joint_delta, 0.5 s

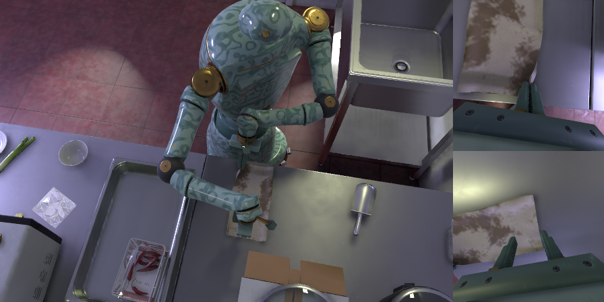R joints 78 57 -60 93 120 -124 29, 539 -370 58, -1 -1 -100, 71 -71 0, 49. L joints 83 -20 -95 97 77 -100 98, 321 -234 17, 28 -35 -89, -77 -64 1, 3. Torso joints 218. Camera 859 -616 1409, -40 24 -89, 56 83 -3

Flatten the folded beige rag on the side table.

R501501500501500500501500 L513501513505518490502521
